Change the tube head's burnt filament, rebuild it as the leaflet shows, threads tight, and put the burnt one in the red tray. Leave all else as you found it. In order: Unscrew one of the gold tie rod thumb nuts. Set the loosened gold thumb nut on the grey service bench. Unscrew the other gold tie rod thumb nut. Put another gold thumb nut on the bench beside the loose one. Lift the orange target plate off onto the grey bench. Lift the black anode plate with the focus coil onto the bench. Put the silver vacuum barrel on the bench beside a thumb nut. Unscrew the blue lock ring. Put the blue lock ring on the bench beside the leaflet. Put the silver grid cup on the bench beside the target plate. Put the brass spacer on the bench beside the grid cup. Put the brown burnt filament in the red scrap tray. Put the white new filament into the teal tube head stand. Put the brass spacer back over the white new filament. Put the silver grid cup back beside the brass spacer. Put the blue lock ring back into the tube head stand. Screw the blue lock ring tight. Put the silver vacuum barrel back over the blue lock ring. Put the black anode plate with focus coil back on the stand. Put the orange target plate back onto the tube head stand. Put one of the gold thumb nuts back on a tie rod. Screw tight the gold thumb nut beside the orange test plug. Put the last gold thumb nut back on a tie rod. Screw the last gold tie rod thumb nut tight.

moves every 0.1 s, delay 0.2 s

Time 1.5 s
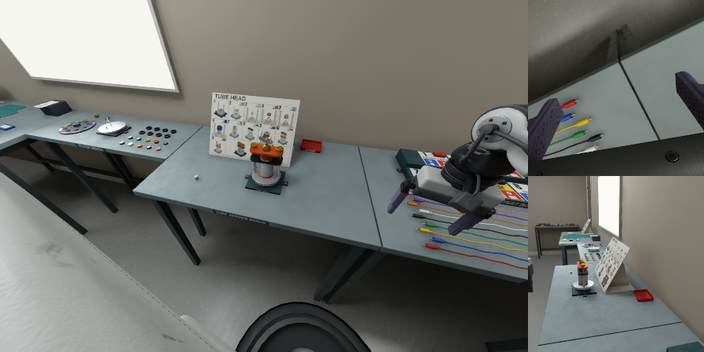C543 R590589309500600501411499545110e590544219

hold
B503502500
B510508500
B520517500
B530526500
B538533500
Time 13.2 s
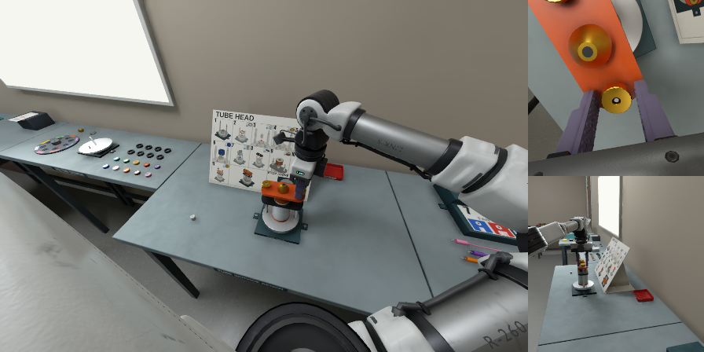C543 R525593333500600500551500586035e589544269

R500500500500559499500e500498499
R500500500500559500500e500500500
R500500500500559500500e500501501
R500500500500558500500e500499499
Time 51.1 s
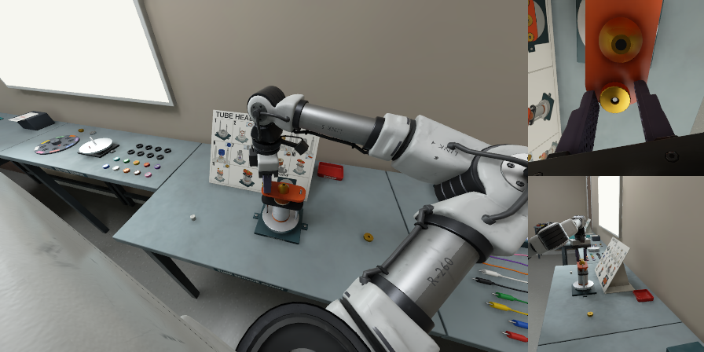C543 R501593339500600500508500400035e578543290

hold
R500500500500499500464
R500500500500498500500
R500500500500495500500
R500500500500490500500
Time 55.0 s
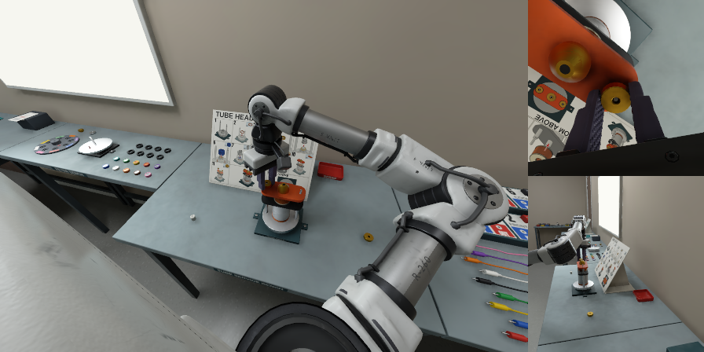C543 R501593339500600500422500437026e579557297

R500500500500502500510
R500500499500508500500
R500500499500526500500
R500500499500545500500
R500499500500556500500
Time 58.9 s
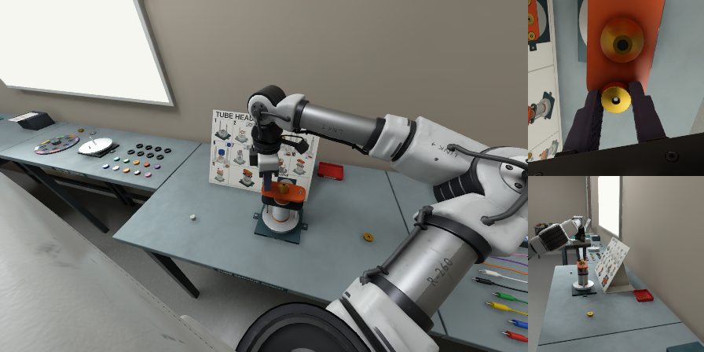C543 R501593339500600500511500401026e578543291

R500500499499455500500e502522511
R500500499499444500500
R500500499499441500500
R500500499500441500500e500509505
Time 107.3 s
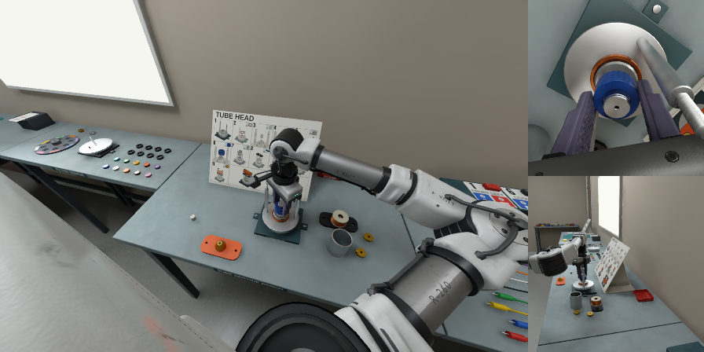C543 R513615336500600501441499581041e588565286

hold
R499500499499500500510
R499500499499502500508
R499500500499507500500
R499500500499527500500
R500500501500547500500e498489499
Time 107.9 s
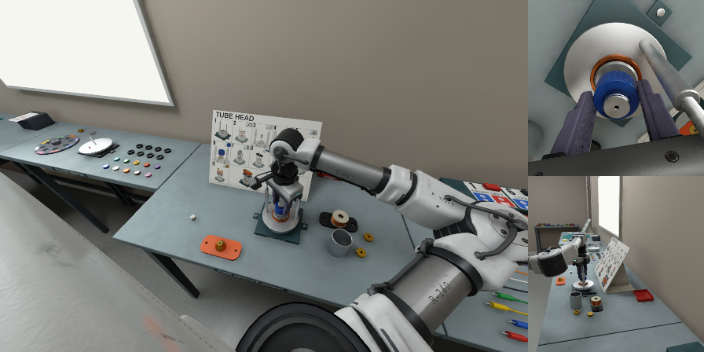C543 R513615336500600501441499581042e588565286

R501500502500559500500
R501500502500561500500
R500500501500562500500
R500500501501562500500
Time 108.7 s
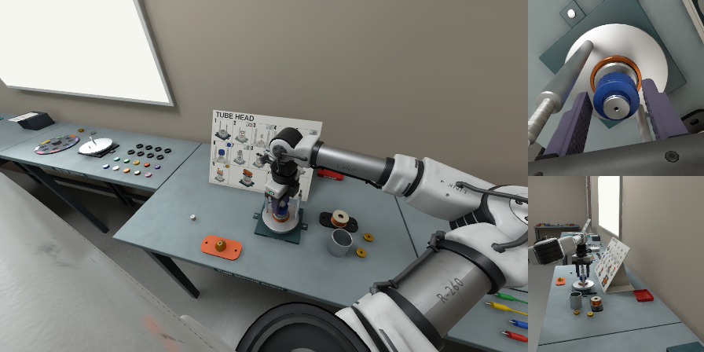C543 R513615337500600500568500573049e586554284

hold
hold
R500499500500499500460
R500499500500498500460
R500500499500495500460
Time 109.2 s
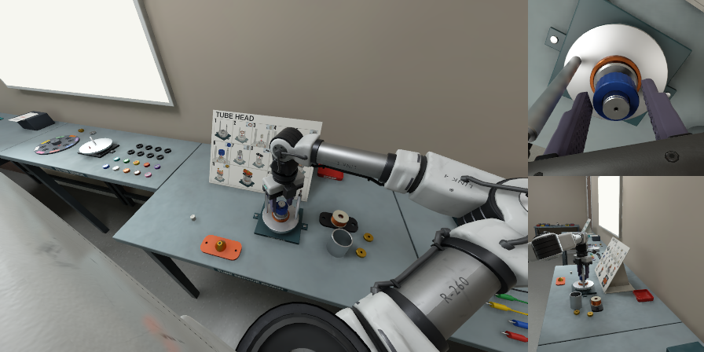C543 R513615337500600500589500546049e586550283

R500501499500490500500
R499500499500472500460
R499500499500454500490
R499500499500442500490
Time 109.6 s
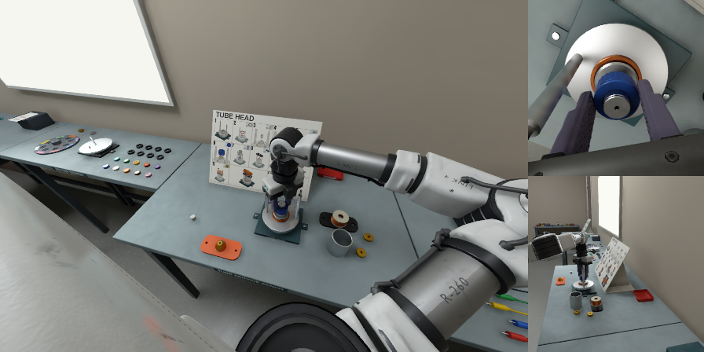C543 R513615337500600500584500555041e586552283

R499500499499440500490
R500500498499439500500
R500500498499439500500e503523505
R500500498499439500500
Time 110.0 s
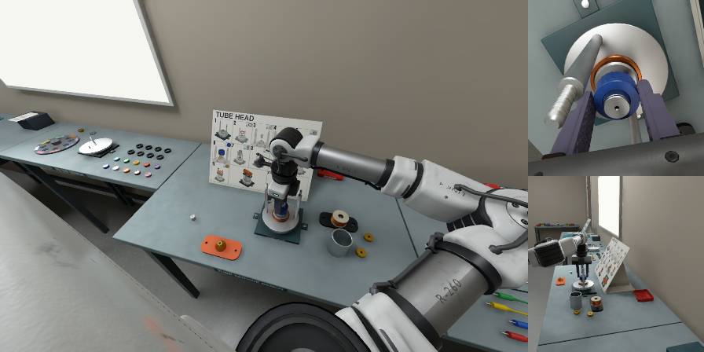C543 R512615336500600500531500595041e587557284

R500500498499443500500
R500500499499463500500
R500500499499484500500
hold
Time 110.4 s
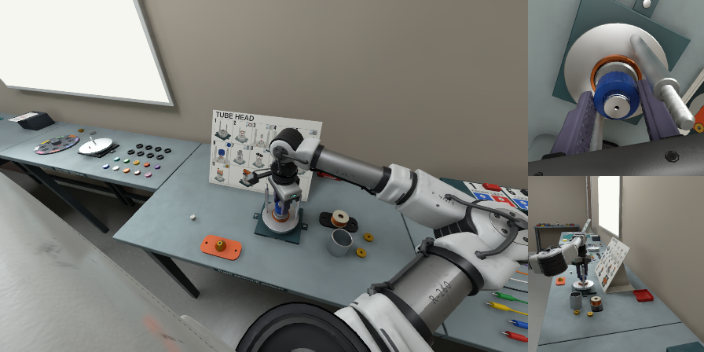C543 R512614336500600501445499583041e588566286

hold
R500500500499502500510
R500500500499508500508
R500500500499527500500
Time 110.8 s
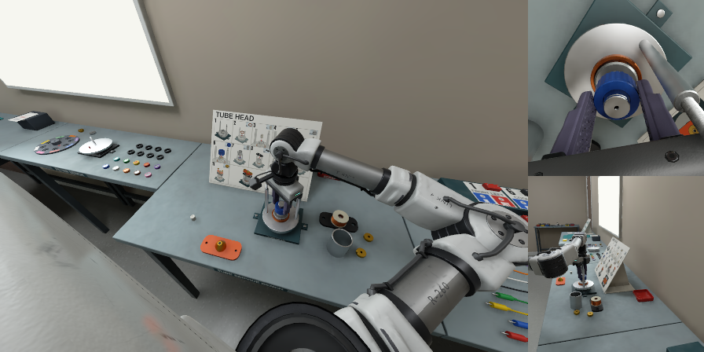C543 R512614336500600501440499580041e588567286

R500500501499547500500
R500500502500559500500
R500499502501562500500
R500500501500562500500
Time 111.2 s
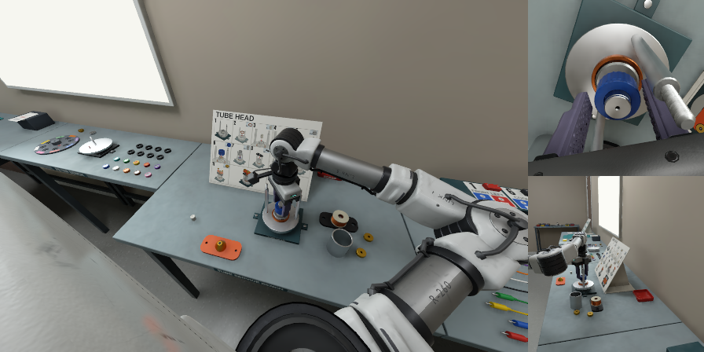C543 R512615336500600500480500598049e588562285

R501500501500562500500
R501500502500562500500
R501500501501558500500
R501500501500538500500
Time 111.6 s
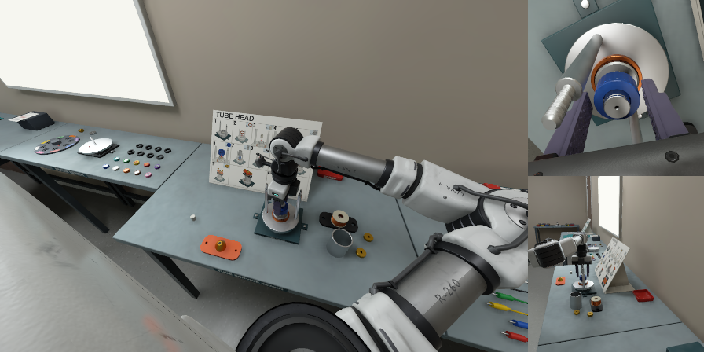C543 R512615336500600500552500586049e587556284

R501500500500516500500
R500500500
hold
hold
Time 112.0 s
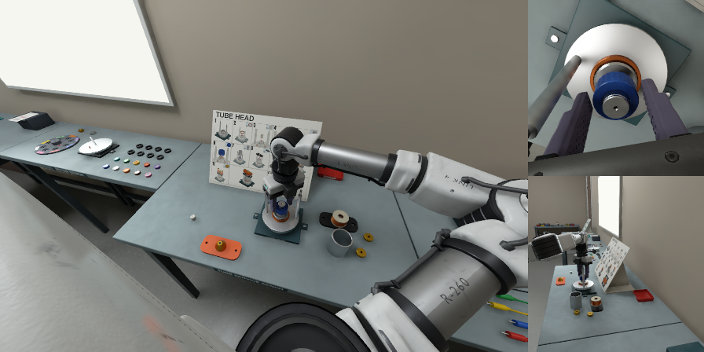C543 R513615337500600500589500545049e586551282

R500500500500499500460
R500500500500498500460
R499500500500495500460
R499500500500490500500
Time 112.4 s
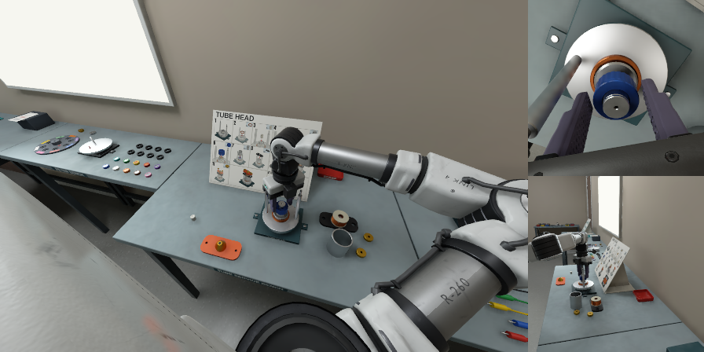C543 R513614337500600500588500547049e586551283

R499500499500472500460
R499500499500454500490
R499500499500442500490
R499500499500440500490
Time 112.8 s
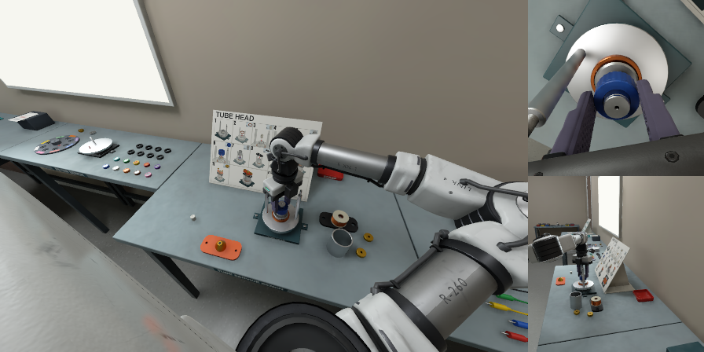C543 R512614336500600500567500574041e587554283

R500500498499439500500
R500500498499439500500
R500500498499439500500e502521505
R500500498499443500500
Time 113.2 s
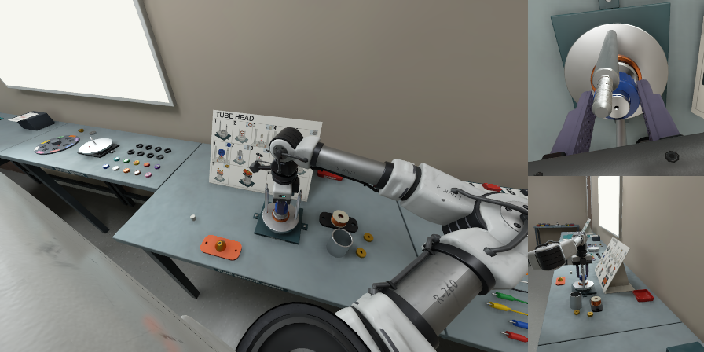C543 R512614336500600500490500599041e588561285

R500500499499463500500
R500500499499484500500
hold
hold
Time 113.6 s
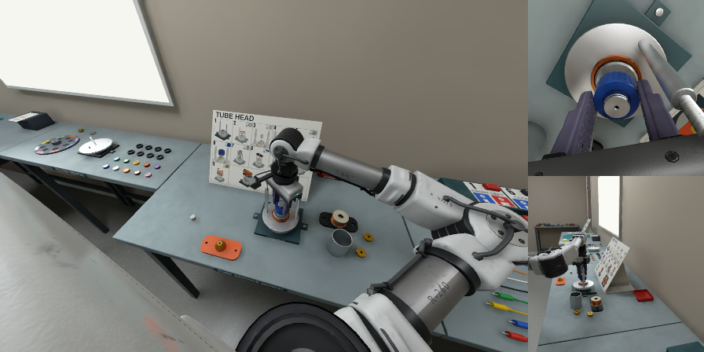C543 R512614336500600500441499581041e588566286

R500500500499502500510
R500500500499508500509
R500500500500527500500
R500500501500547500500
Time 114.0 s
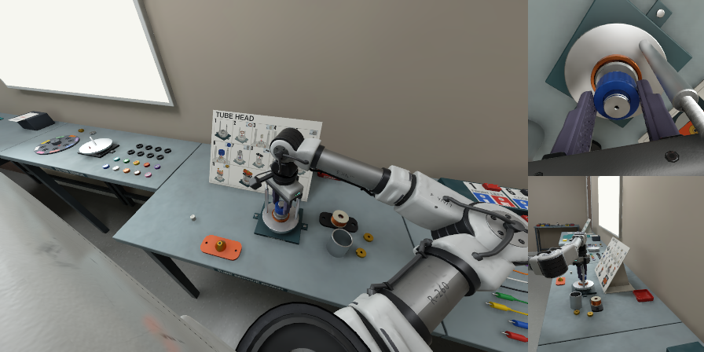C543 R512614336500600500443499582041e588566286

R500500501500559500500
R500499502500562500500
R500500502500562500500
R500500501500562500500
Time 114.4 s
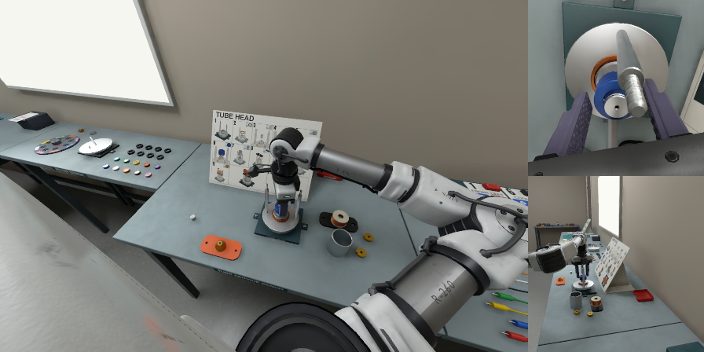C543 R512614336500600500511500599050e588560285

R501500501500562500500
R501500501500558500500
R501500501501538500500
R500500500501516500500
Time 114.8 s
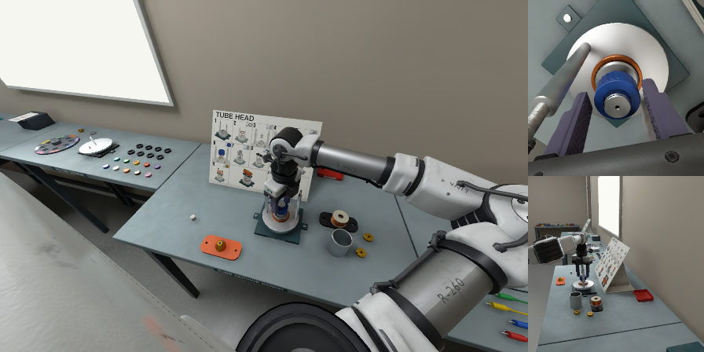C543 R513614336500600500576500565050e586554284

R500500500500503500500
hold
hold
R500500499500499500460
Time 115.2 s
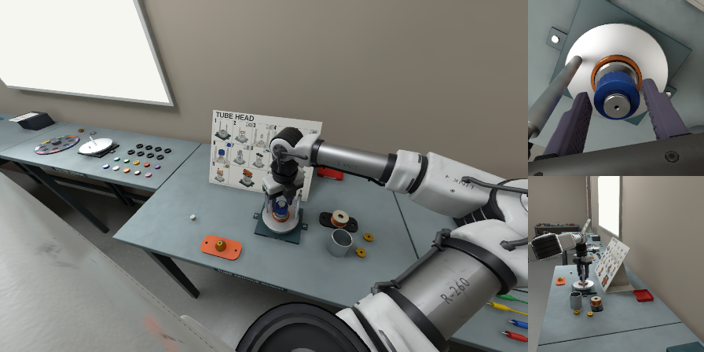C543 R513614337500600500589500545050e586550283

R500500500500498500460
R500500500500495500460
R500500500500490500460
R500500500500472500490
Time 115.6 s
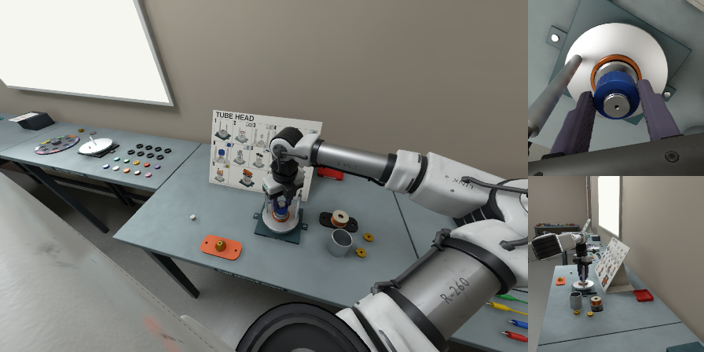C543 R513614337500600500588500547041e586551283

R499500499500453500490
R499500499500442500490
R499500499499440500500
R500500499499440500500e504523505
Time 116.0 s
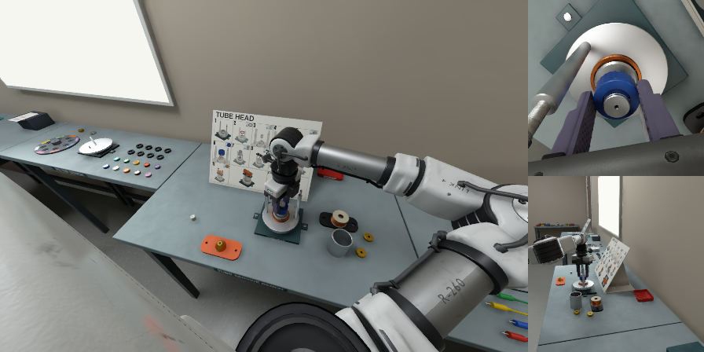C543 R512614336500600500550500587041e587556284

R500500499499439500500
R500500498499439500500
R500500498499443500500
R500500499499463500500
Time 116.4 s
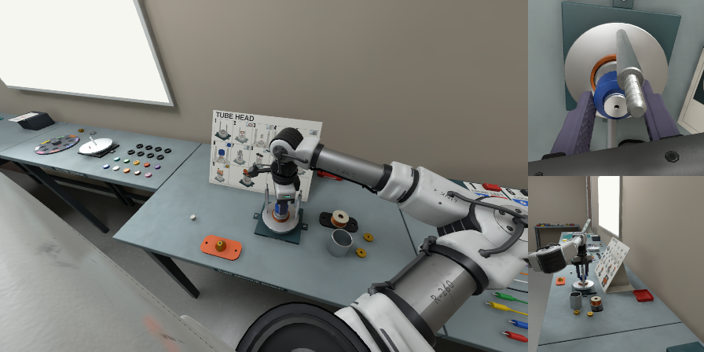C543 R512614336500600501470499595041e588564286

R500500499499484500500
hold
hold
R500500499499502500510
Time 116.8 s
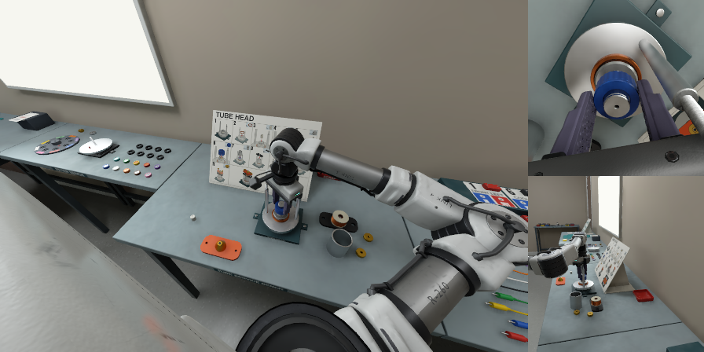C543 R513614336500600501440499580041e588567286

R500500500499507500508
R500500500499527500500
R500500501500547500500
R500500502500559500500
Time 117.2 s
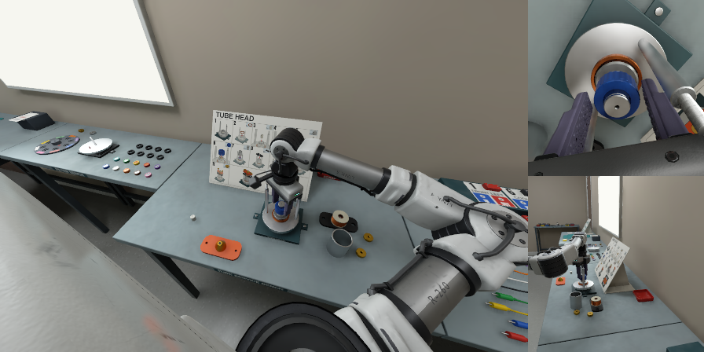C543 R513614336500600500445500584051e588566286

R500500502500562500500
R500500501500562500500
R501500501500562500500
R501500501501562500500
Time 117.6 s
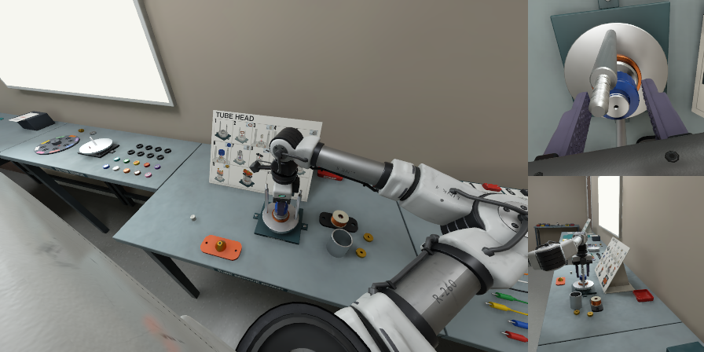C543 R512615336500600500522500597049e588560285

R501500501501558500500
R501500501500538500500
R500500501500516500500
R500500500
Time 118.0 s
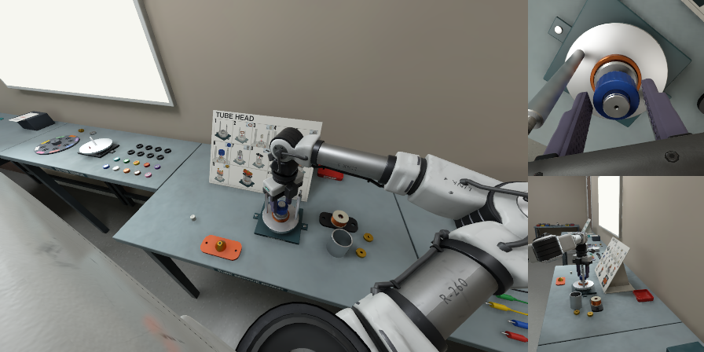C543 R513614337500600500588500548049e586551283

hold
hold
R500500500500499500460
R500500500500498500460
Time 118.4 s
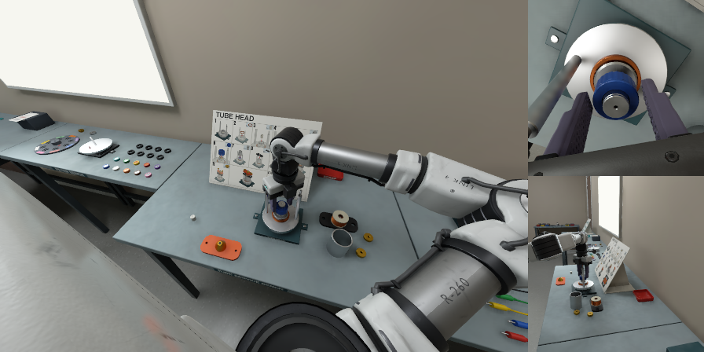C543 R513614337500600500589500546049e586551283

R500500500500496500460
R500500500500490500460
R500500500500472500490
R499500499500453500490
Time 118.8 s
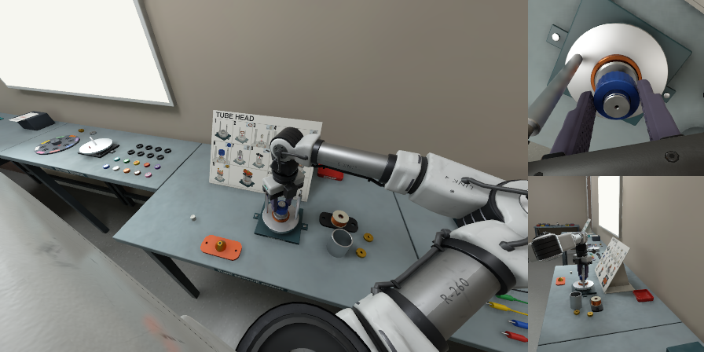C543 R513614337500600500586500551041e586551283

R499500499500442500490e504522505
R500500499499440500500
R500500499499440500500
R500500498499439500500
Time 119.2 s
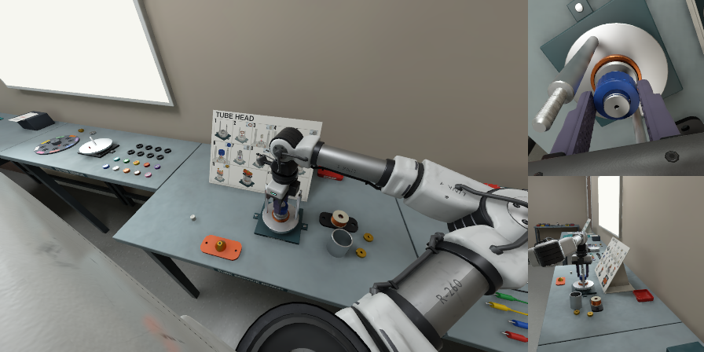C543 R512614336500600500531500595041e587558284

R500500498499439500500
R501500498499443500500
R501500499499463500500
R500500499499484500500
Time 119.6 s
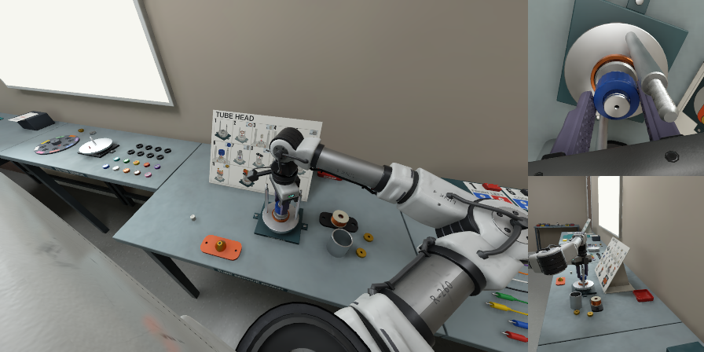C543 R512614336500600500452499588041e588565286

hold
hold
R500500499499502500510
R500500500499507500508
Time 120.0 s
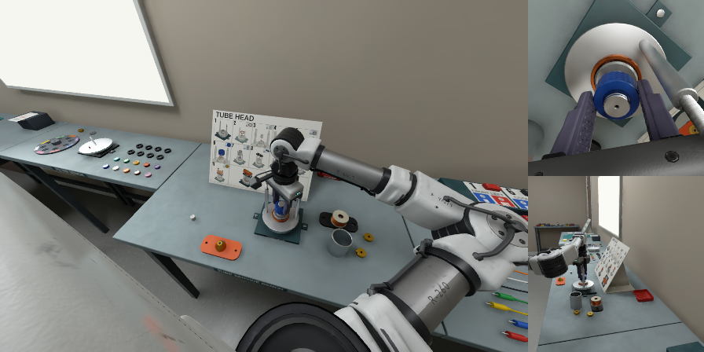C543 R512614336500600500440499580041e588566286

R500500500499527500500
R500500501500547500500
R500500501500559499500
R500499502500562500500
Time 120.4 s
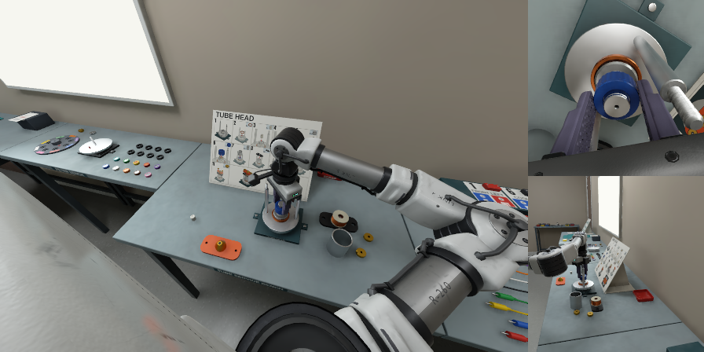C543 R512614336499600500470500595049e588564285

R500499501500562500500
R501500501500562500500e498484496
R501500501500562500500
R501500501500558500500
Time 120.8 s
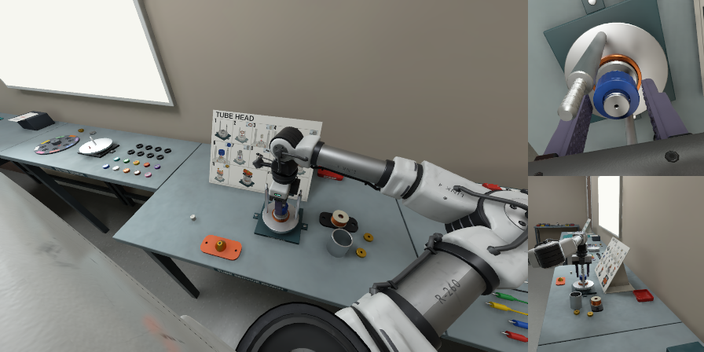C543 R513614336500600500551500586049e587556284

R501500501500538500500
R500500500501516500500
hold
R500500500500500500500
